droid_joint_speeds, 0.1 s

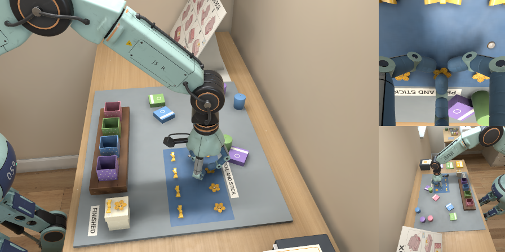R joints 12 51 72 2 50 -71, 595 -134 15, 1 0 -100, 54 84 0, 18, tips 0 -17 133, 15 8 132, -14 8 132. Torso joints 291. Base. Camera 438 -690 673, 15 74 -66, 98 -20 1

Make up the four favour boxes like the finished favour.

[-0.06, -0.15, 0.16, -0.02, -0.02, 0.38, 0.87, 0.000, 0.000, 0.000, 0.000, 0.000, 0.000, -0.004, 0.006, 0.010, 0.000, 0.000, 0.000, 0.00]
